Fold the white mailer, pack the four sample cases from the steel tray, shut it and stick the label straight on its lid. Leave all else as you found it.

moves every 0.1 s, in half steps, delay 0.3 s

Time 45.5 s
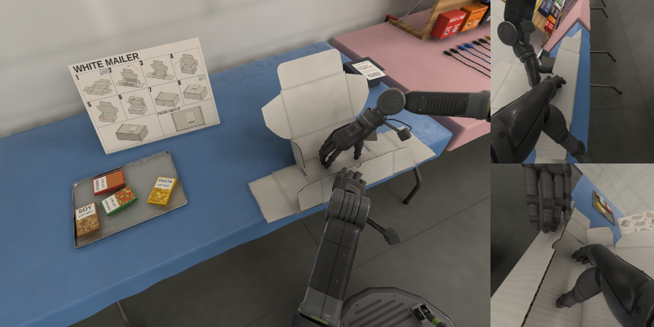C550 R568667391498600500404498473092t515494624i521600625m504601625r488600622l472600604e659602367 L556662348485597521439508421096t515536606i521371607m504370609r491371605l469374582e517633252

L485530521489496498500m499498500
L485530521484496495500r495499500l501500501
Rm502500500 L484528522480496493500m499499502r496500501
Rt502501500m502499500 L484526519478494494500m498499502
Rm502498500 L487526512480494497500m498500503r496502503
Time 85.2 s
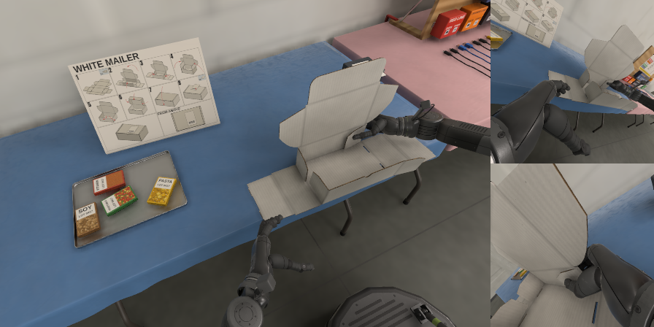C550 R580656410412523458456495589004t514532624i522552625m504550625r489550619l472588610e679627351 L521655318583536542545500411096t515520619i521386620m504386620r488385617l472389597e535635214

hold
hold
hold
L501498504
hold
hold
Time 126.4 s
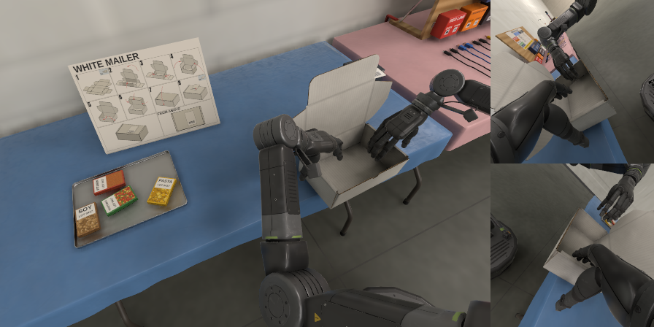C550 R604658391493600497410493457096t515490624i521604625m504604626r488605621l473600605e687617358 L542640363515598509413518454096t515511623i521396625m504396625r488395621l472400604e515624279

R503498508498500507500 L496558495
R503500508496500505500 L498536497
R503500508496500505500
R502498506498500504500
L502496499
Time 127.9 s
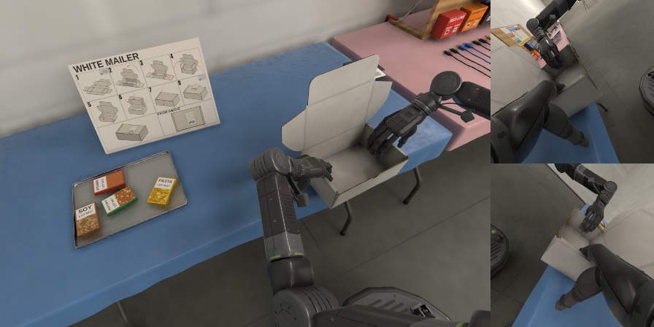C550 R605661396482598494412481457096t515490624i521606624m504604626r488605621l473603603e685619357 L540661362516598510413519455096t515511623i521395624m504396625r488395621l472396602e519629275

R512532503i500496501 L491528494i499504501l500504503
R515518504l499497502 L491516494l500505503
R515504504i500497501l499496502 L491504494i500505501
R514498505 L494496495i500504501
R511504504l499495503 L494502495i500504501l499505503
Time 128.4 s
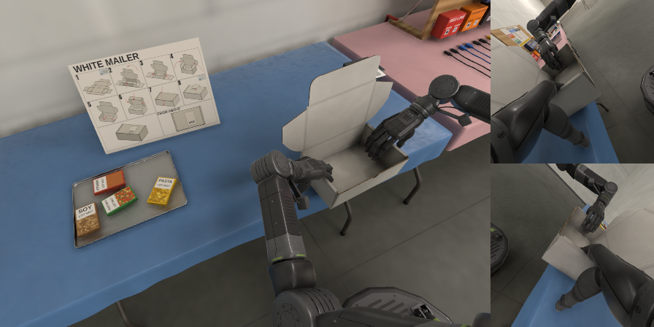C550 R604663395482598495412482456096t515490624i521604625m504604626r488605621l472606601e683620356 L541663363515598511413519455096t515511623i521394624m504396625r488395621l472394601e519630275

R512514503 L494512495i500504502
R512522503 L494522495l500506503
R512530503 L494528495i500503501
R511536504i500499500 L491536494l500505503
R514538505l500496502 L488538494l500502501
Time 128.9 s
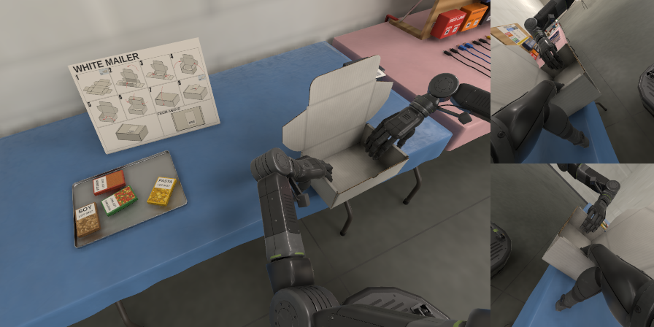C550 R604663395484599494412483456096t515490624i521603625m504604626r488605621l471604603e684619357 L541663362515598510412518455096t515511623i521397625m504396625r488395621l471396602e519629275

R514526505i500499500 L487526492
R514512505l501494503 L487512492l501503502
R514498505i500498500 L487500492i501503500l501503502
R514488505i500497501l500494503 L487490492
R514490505i500500501l500496502 L487490492i501500500l500502501
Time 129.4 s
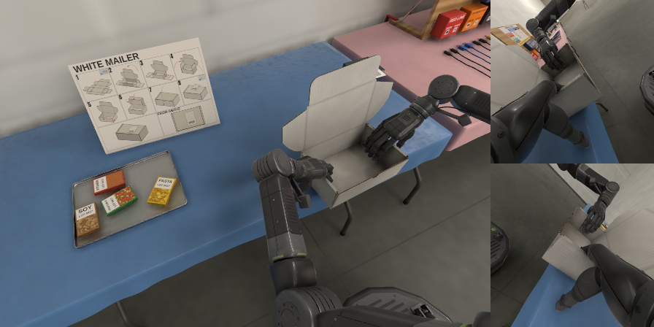C550 R604663395483598495412482455096t515490624i521603625m504604626r488605621l471605602e683620356 L541663363515598510413518455096t515511623i521398625m504396625r488395621l472400604e520630275

Ri500502500 L490492493i500498499l499500500
Ri500503500 Li500497499l500499499
Li500497499
R511500504i500501500l498498501 Li500497499l501501501
Rl498499500 Li500498499
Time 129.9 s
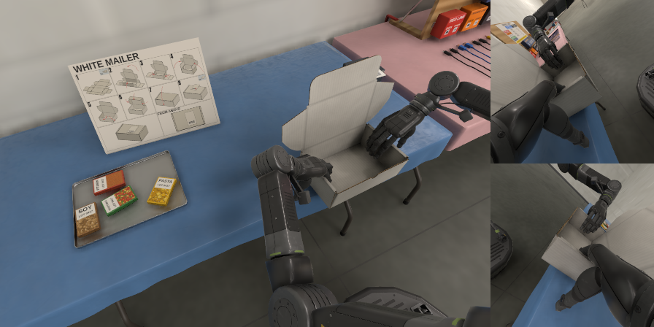C550 R604661395485599493412484455096t515490624i521603625m504604626r488605621l473601604e684619357 L540662362514599508412516455096t515511623i521400626m504396625r488395621l472399604e518629275

Rl498499500
Ll500501500 B501502500
Ri500499500l498500500 B503503500
Ll499499499 B504504500
Rl498500499 B504505501
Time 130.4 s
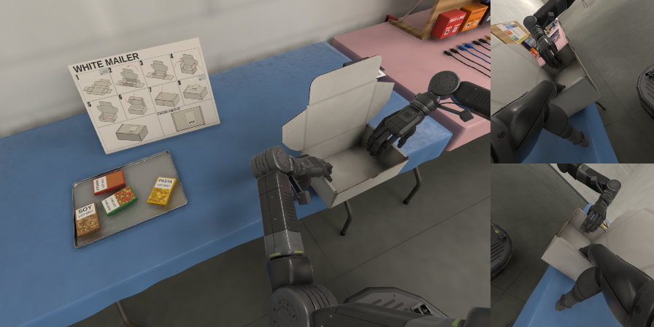C550 R604661395485599493412484456096t515490624i521605624m504604626r488605621l473600605e684619357 L540661362514599508413516454096t515511623i521397625m504396625r488395621l473399604e518629275

Rl498501499 Li501498499l500498499 B505506501
Rl498501498 B506507500
Rl498502498 Ll500499500 B506508500
Rl498503498 B506508501
Rl497503498 Li500499500 B506508501
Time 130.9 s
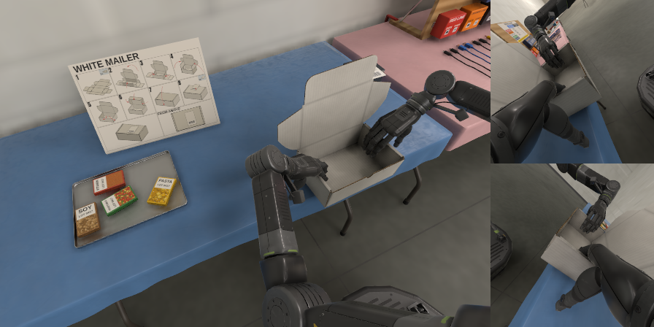C550 R601661396485599493412483456096t515490624i521604625m504604626r488605621l473601604e681619358 L537661363514599508413516454096t515511623i521396625m504396625r488395621l472397603e516629276

Rl497503498 B506509500
Rl497503498 Ll500501501 B506509500
Rl498502498 B507508501
Rl498502498 Ll500502501 B506507501
Rl498502498 Li500502501 B505506500
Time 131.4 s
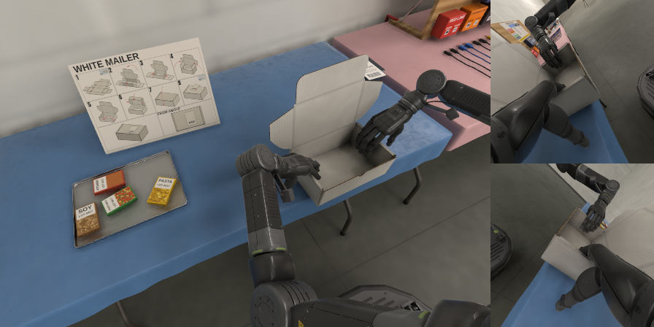C550 R596661398484599493412483456096t515490624i521604624m504604626r488605621l472604603e676619359 L531661364515599508413517454096t515511623i521394624m504396625r488395621l472396602e510629277

Ll500502501 B505506500
Li500503501 B504505501
Ri500499500 B503504501
Ri500497501 B502503500
Ri500496501l499501499 Ll499500500
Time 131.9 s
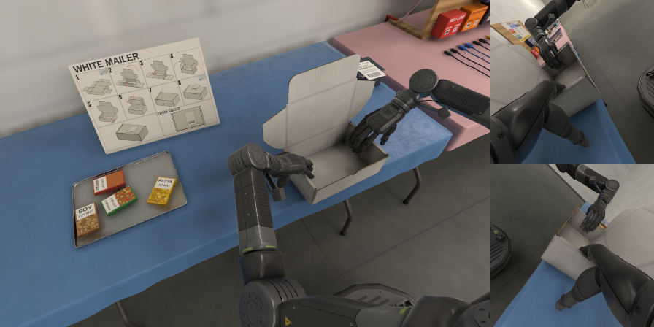C550 R592661399484599493412483456096t515490624i521604624m504604626r488605621l471605602e672619361 L527661365515599509413517455096t515511623i521396625m504396625r488395621l473398603e506629278

Ri500495501
Ri500494502 Li499500500 B501501500
Ri500493502l499501499 Li499499500l499499500 B502502500
Ri500493502 B503504500
Ri500495501l499501498 Ll499499500 B504505501
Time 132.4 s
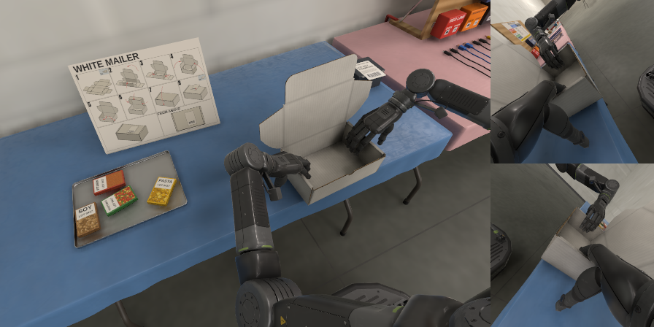C550 R590661399484599493412483456096t515490624i521600625m504604626r488605621l472605602e670619361 L525661366515599509413517454096t515511623i521397625m504396625r488395621l472398604e504629278

B505506501
Ri500497501l499502498 B505506500
Ri500496501l499502498 B505507500
Ri499497501l498502497 B506508501
Ri499497500l498503497 B507508501
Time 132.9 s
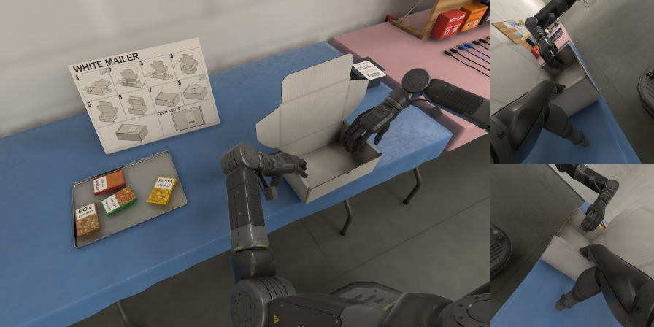C550 R587661400484599493412483456096t515490624i521596627m504604626r488605621l472604603e667619362 L522661366515599509413517454096t515511623i521395625m504396625r488395621l472396603e501629279

Rl499501499 Li501502500 B507508500
Ri500498500l501498502 B506508500
Ri500496501 B506508501
Rl502496503 B506508501
Ri500494502l501499501 Li500499500 B506507500
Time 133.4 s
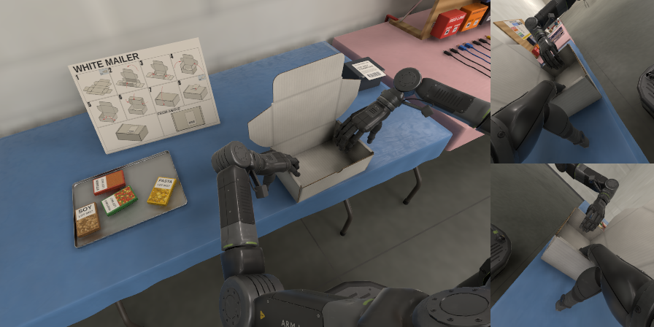C550 R582661402485599493412483457096t515490624i520596626m504604626r488605621l470606601e662619363 L517661368515599509413517454096t515511623i521397625m504396625r488395621l472397603e496629280

B505506500
Ri500497501 B504505501
Ri500497500 Li499500500 B503504501
Ri500498500 Li499501500 B502503500
Ri500499500
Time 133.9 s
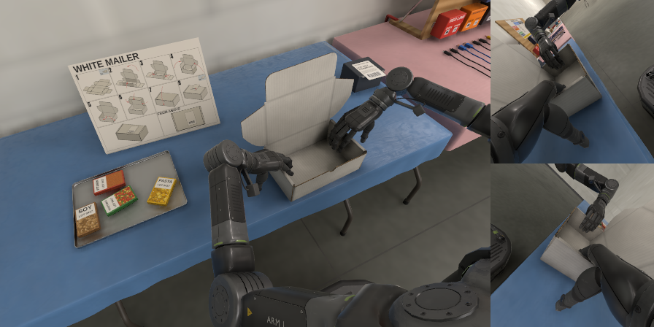C550 R577661403485599493412483456096t515490624i521597627m504604626r488605621l472603603e657619365 L513661369515599509413517454096t515511623i522395625m504396625r488395621l472397603e492629282

hold
Li500501500 B501501500
Ri500499500 B502502500
Ll499502501 B503504500
Li500501501 B504505500
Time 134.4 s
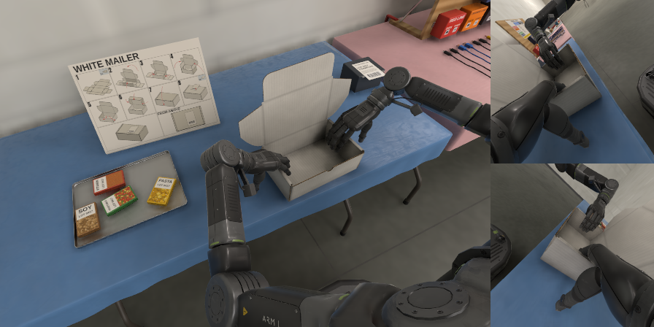C550 R576661403485599493412483456096t515490624i521597626m504604626r488605621l472603603e656619365 L511661369515599509413517454096t515511623i521396624m504396625r488395621l472396602e490629282

Li500500501 B505506501
B505507501
Ri499498501l499500500 Li500501500 B505507501
Ri499497501 B506508500
Ri499495501 B507508500
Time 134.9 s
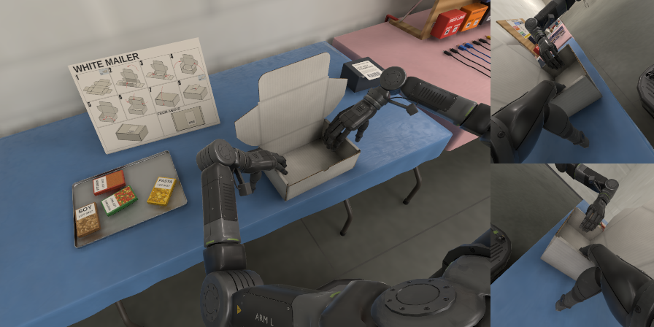C550 R573661404484599492412483456096t515490624i521598626m504604626r488605621l472604603e653619366 L508661370515598509413517454096t515511623i521395625m504396625r488395621l472398603e488629282

Ri500495501 Ll498499499 B507508500
B506508501
Ri500496501l501500500 Li500498499l498498498 B506508501
Ri500496501 B506508501
Ll498497498 B505507500
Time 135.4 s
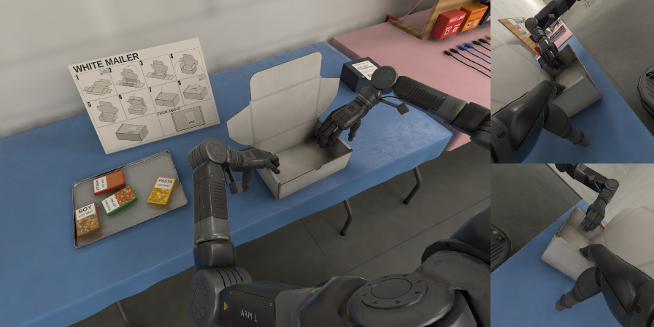C550 R567661405485599492412483456096t515490624i520597626m504604626r488605621l471604603e648619367 L503661371515599509413517454096t515511623i521398625m504396625r488395621l472399604e483629284

Li501498499 B504506500
Li501498499l498497498 B504504500
Rl500499501 B503503500
Ri500497501 Li500498499
Ri500497500 Ll499498498
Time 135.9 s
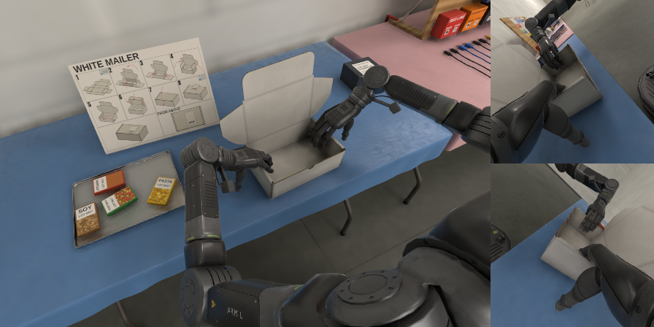C550 R562661406485599493412483456096t515490624i521597627m504604626r488605621l472604603e643619369 L498661372515599509413517454096t515511623i521397625m504396625r488395621l472398603e478629285

Ri500497500l499500500 Ll499497498 B501501501
Ri500498500 Li500498499 B502502501
Ll498497497 B503503500
Li500498499 B503504500
Ri500498501 B504506500
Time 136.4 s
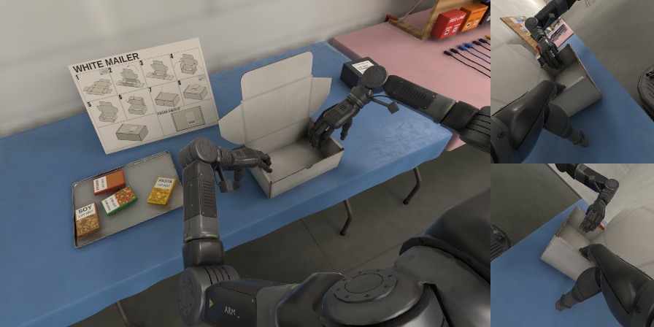C550 R561661407484599493412483456095t515490624i521595626m504604626r488605621l472603603e642619369 L497661372514599509413517453096t515511623i521396625m504396625r488395621l472397603e477629285

Ll498497498 B505507501
B506507501
B506508501
Rl499501499 Ll499498498 B506508500
Li500500499l499498498 B506508500
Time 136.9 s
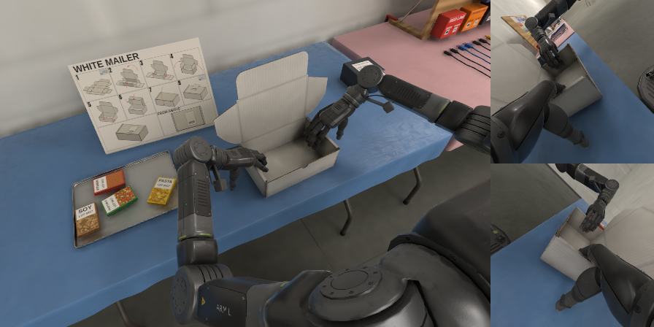C550 R558661407484599493412483455096t515490624i521597627m504604626r488605621l472602603e638619370 L494661373515599509413517453096t515511623i521395624m504396625r488395621l472395602e474629286

Ri499498500l499502499 Ll499498498 B507508500
Ll499498498 B506508501
Li500500499l499498498 B506508501
Ri500499500l499501499 Ll499498498 B505507500
B505506500
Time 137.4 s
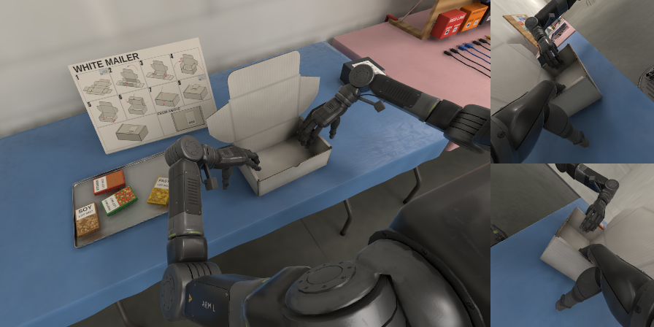C550 R552661409484599493412483455096t515490624i521596627m504604626r488605621l472603603e633619371 L488661374515599509413517453096t515511623i521395625m504396625r488395621l472395602e468629287

Ri500498501 Li500499499 B504505500
Ri500498501 B503504501
Ri500497501 Li500498499
Ll498498498 B501501500
Rl499502499 Ll498498498
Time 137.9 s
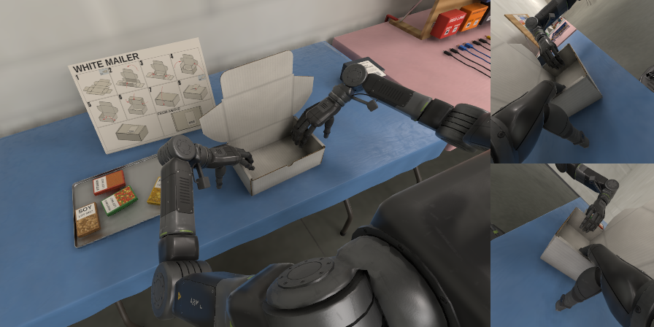C550 R548661410484599493412483455096t515490624i521598626m504604626r488605621l472603603e629619373 L484661375515599509414517453096t515511623i521396625m504396625r488395621l472395602e464629288

Li500498499 B502502500
Ll499498498 B502503500
Ri500498500 Ll499498498 B503504500
Rl501499500 Ll499498498 B504505500
Rl501499501 Li500498498l499498498 B505506501
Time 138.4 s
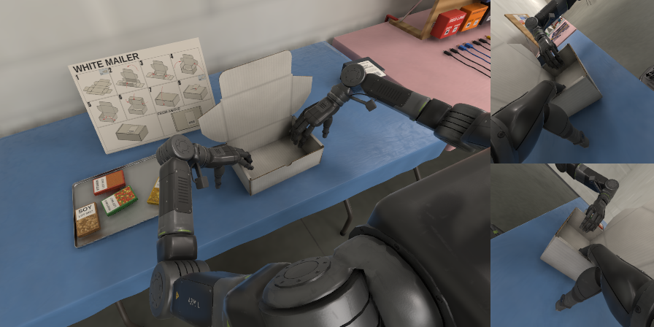C550 R547661410484599493412483455096t515490624i521597627m504604626r488605621l471604602e628619373 L483661375515599509414517453096t515511623i521395624m504396625r488395621l471395602e463629288

Ll499498498 B506507501
Rl500499501 Ll499498498 B506508501
Ri500497501l500499500 Li501497498l499498498 B506508500
Ll499498498 B506508500
Ri499496501 B507508500
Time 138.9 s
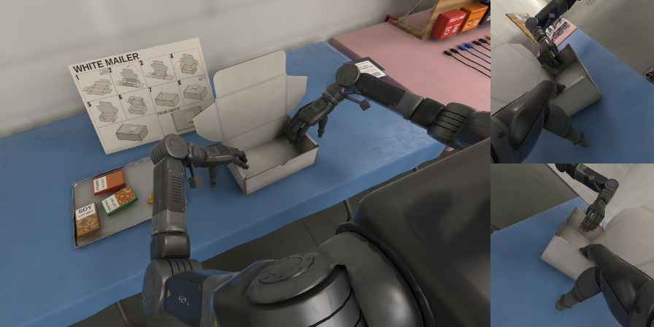C550 R543661411485599492412483455096t515490624i521597626m504604626r488605621l472604603e624619374 L479661376515599509414517453096t515511623i521395624m504396625r488395621l472395602e459629289

Ri499496501 Li500498499 B507508501
Rl499502499 Li500499499l498498498 B506508501
Li500499499l498498498 B505507501
Ri500499500l499503499 Ll498499498 B505506500
Ll499499498 B504505500
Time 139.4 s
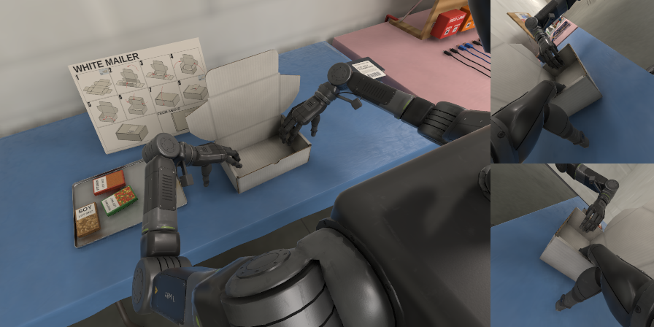C550 R537661412484599493413483455095t515490624i521595627m504604626r488605621l473601604e619619376 L474661378515599509414517453096t515511623i522393624m504396625r488395621l472395602e454629290

Ri500499500 Ll499499498 B503504500
B502503500
Ri500497501l500499500
Li499499499
Rl500499501 B502502501
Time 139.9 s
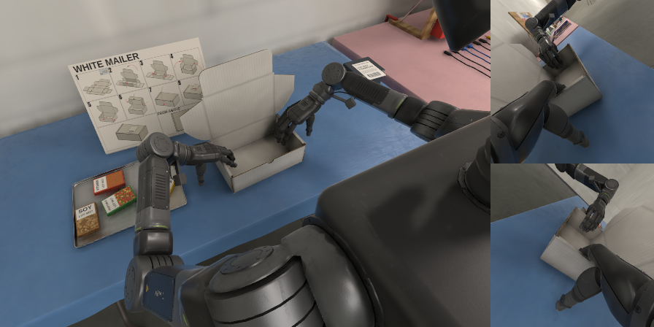C550 R534661413485599492412483455096t515490624i521596626m504604626r488605621l472604602e615619376 L470661378515599509414517453096t515511623i522394624m504396625r488395621l472395602e450629291

Ri500497500 B504504501
Ri500498500 B505506500
Li500499499 B505507500
Ri499497501 Li500499499 B505508501
Ri499496501 B505507501
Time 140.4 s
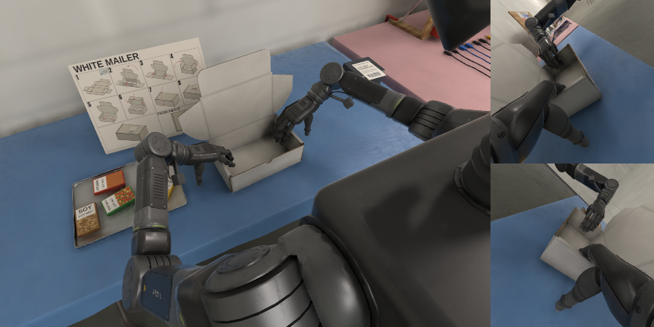C550 R532661414485599492412483455095t515490624i521596627m504604626r488605621l472603603e613619377 L469661379514599509414517452096t515511623i521394624m504396625r488395621l472395602e449629291

B505506500
Ri500498501 Li501499499 B504504500
Ri500498501
Ri500498500
Ri500497500
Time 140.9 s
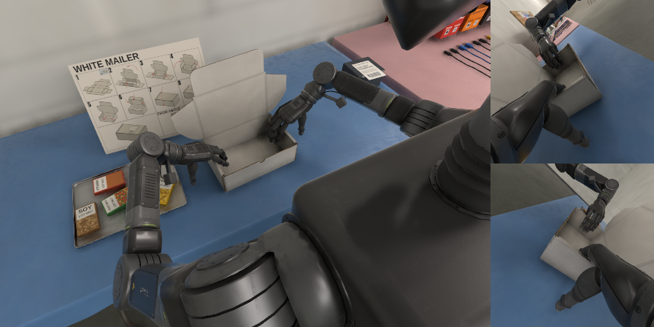C550 R528661415485599492413483455095t515490624i520595627m504604626r488605621l472603603e609619378 L464661380515599509414517452096t515511623i521394624m504396625r488395621l472395602e445629292

Ri500498500l500501500
hold
Ri500501499
Ri500503499
Ri501504499
Ri501504499
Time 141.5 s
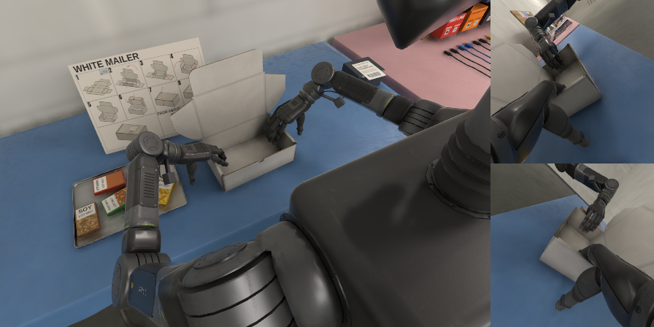C550 R527661414485599492412483455096t515490624i520598627m504604626r488605621l472602604e608619378 L463661380515599509414517452096t515511623i521394624m504396625r488395621l472395602e444629292

Ri501503499 Li499499499
Ri500501499 Ll499499498
R503498498500502500500 L501498502500502500500l499499498
R514500495500506500500l500501499 L504500509500506500500l499499498
R527502493500510500500 L505502514499508498500l499498498
R534502492498510501500i500503499 L506502515499508498500i501497498l498497497
